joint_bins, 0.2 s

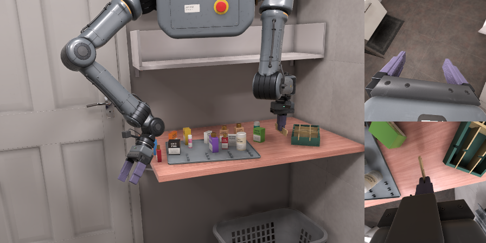R joints -20 -7 19 109 -23 -87 -16, 301 -306 96, 2 2 -100, 31 -95 -1, 3. L joints -55 32 -37 102 4 -83 -4, -204 271 53, -59 33 -74, 70 67 -26, 94. Torso joints 734. Base. Camera -1236 -111 536, 95 17 -25, 16 -99 -4

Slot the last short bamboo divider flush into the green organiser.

137 125 145 122 111 130 100 1 128 128 128 128 128 128 128 255 128 128 128 128
